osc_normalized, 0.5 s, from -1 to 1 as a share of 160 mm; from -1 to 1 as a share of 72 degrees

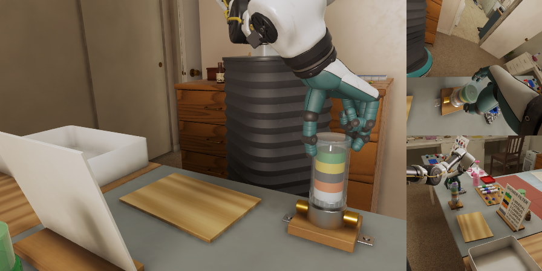R 587 -230 148, 0 0 -100, -7 100 0, 64, tips 15 8 125, 23 87 126, 7 86 126, -10 40 66, -22 39 59. Camera 964 -538 296, -93 24 -27, 26 96 -5

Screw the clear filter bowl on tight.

[0.001, 0.003, -0.003, -0.001, -0.001, 0.003, -0.16, 0.000, 0.023, 0.000, 0.000, -0.025, 0.000, 0.000, -0.032, 0.000, 0.000, 0.000, 0.000, 0.000, 0.000, 0.000]
